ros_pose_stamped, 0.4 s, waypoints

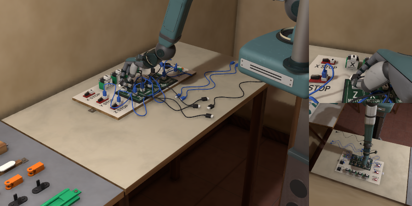R 662 229 62, 20 46 -87, 97 -21 11, 5, tips 16 33 124, 15 60 126, 7 45 63. Base. Camera -655 1175 867, 67 -56 -49, -64 -76 -1
pose: {position: {x: 0.6625, y: 0.2294, z: 0.0622}, orientation: {x: -0.742, y: -0.619, z: -0.230, w: 0.116}}
gripper: {position: 0.0045}
thumb: {thumb_x: 0.0159, thumb_y: 0.0330, thumb_z: 0.1244}
index: {index_x: 0.0154, index_y: 0.0603, index_z: 0.1258}
middle: {middle_x: 0.0068, middle_y: 0.0447, middle_z: 0.0630}
base: {forward: 0.0000, left: 0.0000, turn_left: 0.000}

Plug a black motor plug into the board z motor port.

pose: {position: {x: 0.6638, y: 0.2207, z: 0.0650}, orientation: {x: -0.682, y: -0.711, z: -0.167, w: 0.033}}
gripper: {position: 0.0000}
thumb: {thumb_x: 0.0153, thumb_y: 0.0393, thumb_z: 0.1224}
index: {index_x: 0.0165, index_y: 0.0526, index_z: 0.1237}
middle: {middle_x: 0.0068, middle_y: 0.0447, middle_z: 0.0650}
